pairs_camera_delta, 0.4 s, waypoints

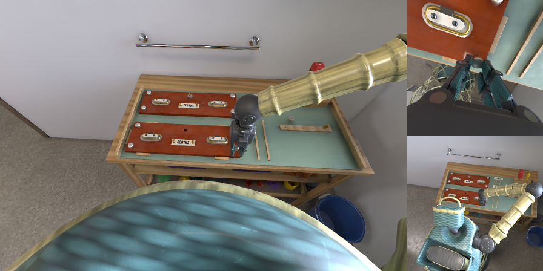R 134 54 715, 0 58 82, 100 4 -3, 23. Base. Camera 695, 0 -57 -82

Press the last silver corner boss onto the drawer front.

position x=+0 y=+6 z=+8 rotation rx=+0.0 ry=-0.2 rz=+0.1 grip=-23 | base forward=+0 left=+0 turn_left=+0.0
